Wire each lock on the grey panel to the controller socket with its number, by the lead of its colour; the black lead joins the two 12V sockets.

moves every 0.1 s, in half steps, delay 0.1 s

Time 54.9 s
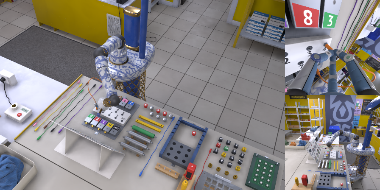C547 R442871565449573545452432556000t500496647i505506649m494505649e448788605

hold
hold
hold
hold
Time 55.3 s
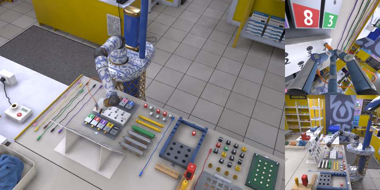C547 R442871565449573545452432556000t500496647i505507650m494506649e448788605

hold
hold
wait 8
R500502500t500506497i489490493m510492494
R499498502t500501498i495494495m505495496
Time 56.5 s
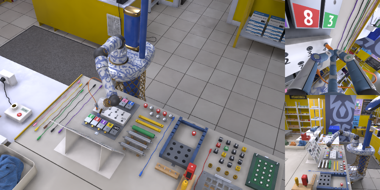C547 R442871564449573545452432556000t500496647i505507650m494506649e448788605

R496496505495500496500t500495499i502498497m498499498
R493494508491500490500t500493499i504500497m496500498
R491494507486498482500i504500498
R491498507482498476500t500497500i503501498m497501499
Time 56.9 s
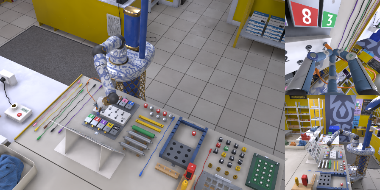C547 R441870565452578541449437559004t500490647i508505647m491505647e446785607

R493500508478498474500i502501500m498502500
R495502507477500472500m498502500
R496504505477500472500i500500501
R494504504479498472500m501500500
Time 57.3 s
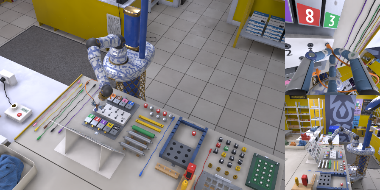C547 R440871566470592526437460567008t500488647i511506647m489506646e433776618

R494506504479498472500
R496508505479500472500
R495510507477500472500
R495510507479500472500
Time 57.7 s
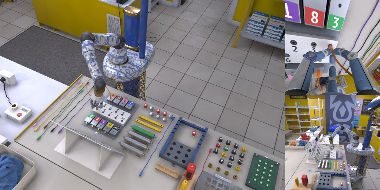C547 R440872566488599510431484571008t500488647i510506647m490506646e423772628

R497506503488500482500
hold
hold
Rt500501500
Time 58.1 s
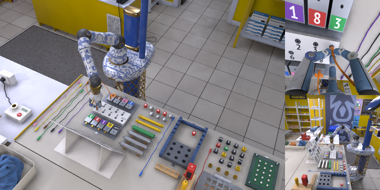C547 R440873567495600505430494571008t500488647i510506647m490506646e419772632

R499502502500500500500
Rm500499501
hold
Ri499499499
Rt500505498i494496497m506497497
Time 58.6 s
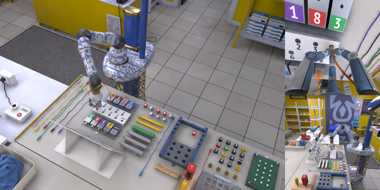C547 R440873567496600504430494571008t500488647i510506647m490506647e419772633

R503502497t500506497i492495496m508496495
R504500495
R503504497
R501508498
R500512500
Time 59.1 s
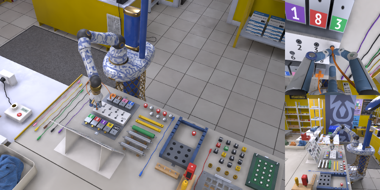C547 R440873566495600504430494571005t500490646i509505646m491505646e419772632

R500514500i493496497
R500518500
R499520502
R499522502
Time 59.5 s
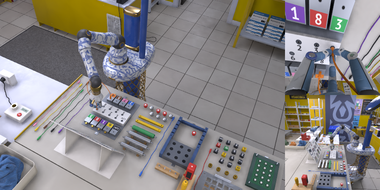C547 R440873566495600504430494571005t500490646i509506646m491505646e419773631

R500518500
hold
hold
hold
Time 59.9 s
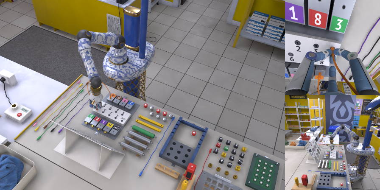C547 R440874566495600504430494571005t500490646i510506646m491506645e419773631

R499508502i494496497m506496498
R499500502t500502499i497498499m503498499
R500498500t500499500i500501500m500501500
R500494500i501501500m499501500
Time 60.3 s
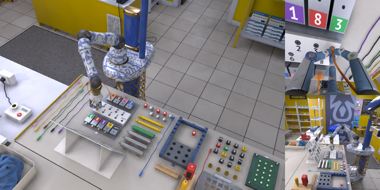C547 R440874566495600504430494571006t500490646i510506646m490505646e419773631

R503478497t500498500i502501500m498501500
R510460491
R521442480t500498500i502501500
R526432467498502499500t500498500m499501500
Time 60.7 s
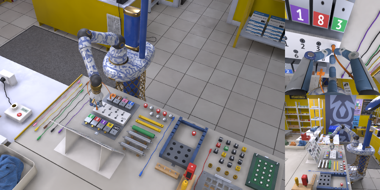C547 R441868565495600504430494571010t500488646i512507646m489507646e420771632

R511436461494514493500
R486450460487528489500m499501500
R454476452480542486500
R436500445474550483500
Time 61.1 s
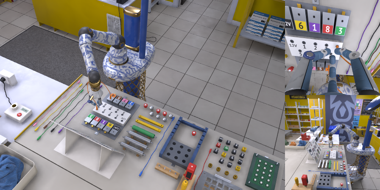C547 R442856556501600498440502580013t500486646i513508646m488507646e422768633

R421516439472552485500t500499500
R412522440470550488500
R407522442471546493500
R400524444470546495500
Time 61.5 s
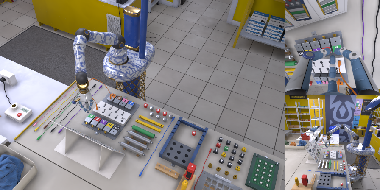C547 R425859543507597478473523594014t500485646i513508646m487508646e416773635

R394524446471544497500
R390524451472542500500
R388524456471542502500
R385526459473540504500
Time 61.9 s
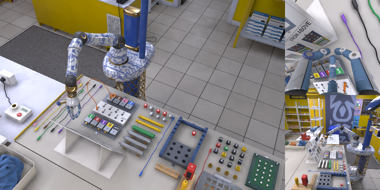C547 R400864531497590456506544590014t500485646i513508646m487508646e411781635

R383528463474540505500
R382530467476538508500
R382530473475538509500
R384534478477538510500
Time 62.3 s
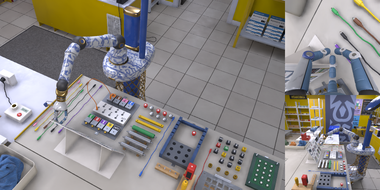C547 R375870524481581445528558576014t500485646i513508646m487508646e409790632

R394540480479536511500
R408546483480534512500
R437548486485528511500
R468546488490518509500
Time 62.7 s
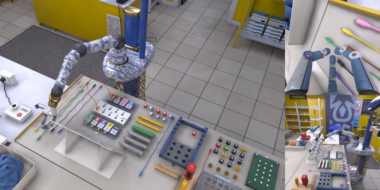C547 R357877521464573441539568561014t500485646i513508646m487508646e410798627

R489530489495510507500
hold
R501502498
hold
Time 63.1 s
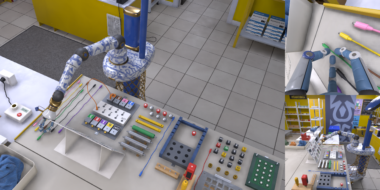C547 R355882519458570442541572557014t500485646i513508646m487508646e414802622

hold
R500500496500498500500
R499498491
R498498489500498500500
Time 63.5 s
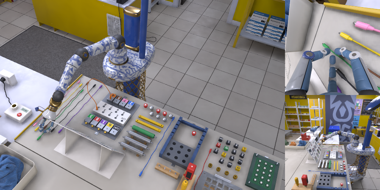C547 R354882518459570441540572557014t500485646i513508646m487508646e413804622

R501498487
R501500487500498500500
R501498487498496499500
R500500489
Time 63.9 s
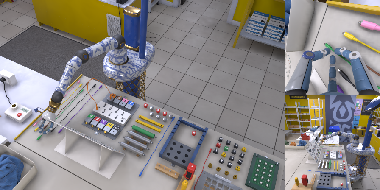C547 R355882516460570441539572558014t500485646i513508646m487508646e413807621

R497502490
R498506493
R497510497
R496508494
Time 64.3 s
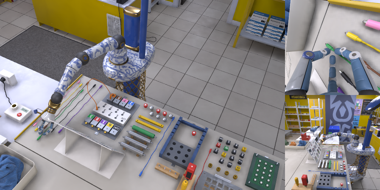C547 R354883514460570440539572558014t500485646i513508646m487508646e413811620

R497508492
R498508495
R498506499
R500506500
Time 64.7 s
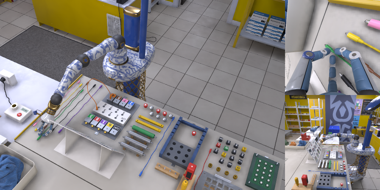C547 R353885513460570440539572558014t500485646i513508646m487508646e414815620

R500506500
R500506500t500500501
R500498500m499500501
Rm499501501
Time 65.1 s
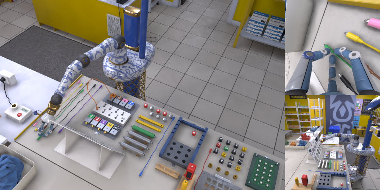C547 R353885514460570440539572558013t500485647i513507646m487507646e414815619

Ri501501501
hold
R500500500
hold
R499500502t500505500i496498500m504498500
R500500504t500506500
R500500506t500506500i495498500m505498500
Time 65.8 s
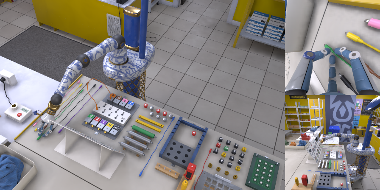C547 R353885514460570440539572558010t500488647i512506647m488506647e414814620

R500502504t500506500i495497500m505498500
R499504502t500506500i495497500m505498500
R500506500t500506500i495497500m505497500
R500508500t500507499i494497499m506497499
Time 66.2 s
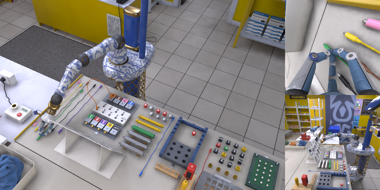C547 R353885514460569440539572557001t500493648i508504648m492504647e414814620

Ri493497499m507497499
R500504500t500506497i495498498m505498498
R500494500t500511495i489495494m511496494
R500482500t500515492i484492490m516493490
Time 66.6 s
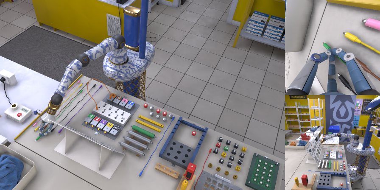C547 R353885514460569440539572557000t500494649i507502649m493502649e414814620

R500468500t500517491i481490488m519490488
R500458500
R500456500
R500462500
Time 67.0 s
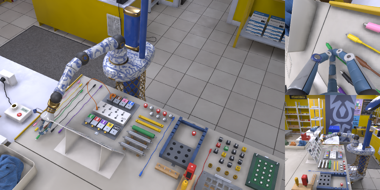C547 R353879514460569440539572557000t500496648i506504649m493504649e413808621

R502480501
hold
R500500500
hold
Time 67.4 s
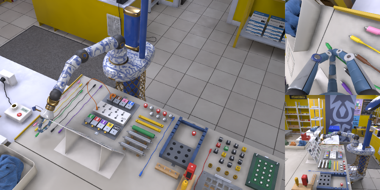C547 R353875514460570440539572558000t500496648i506504649m493504649e413806622

R500488500
R500464500
R506434500502496501500
R518406503505490498500
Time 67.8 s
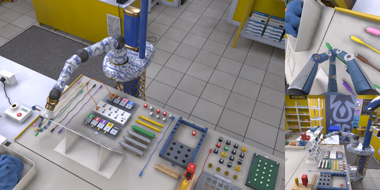C547 R354870514460570440539572558000t500496648i506504649m493504649e413802623

R536396506511482494500
R564404512519468490500
R585424518524456488500
R596442525528450489500
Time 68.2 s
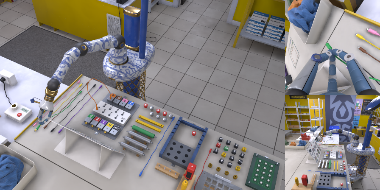C547 R361853515470575441533566567000t500496648i506504649m493504649e412793627

R596458529531446491500
R596468535533446492500
R594476539534444494500
R588482545537444499500
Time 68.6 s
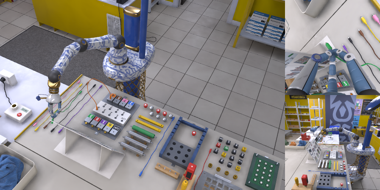C547 R381843521494587452508549587000t500496648i506504649m493504649e412788629

R582486547537442504500
R577490550536442506500
R571492549535442509500
R565496549534442513500
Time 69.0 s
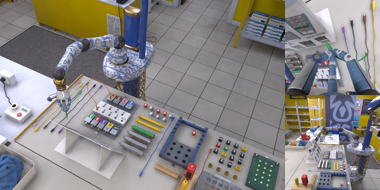C547 R400840533507597479465523591000t500496648i506504649m493504649e418784625

R558498549534440518500
R551502546532440521500
R547502540529440524500
R542504536526440527500
